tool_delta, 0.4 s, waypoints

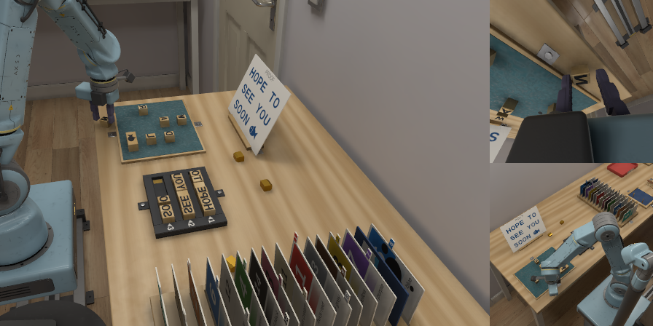R -336 613 1051, 0 100 0, -96 0 28, 34. Camera 632, 3 58 82, 100 -5 0

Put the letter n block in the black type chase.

R500500500500500500485
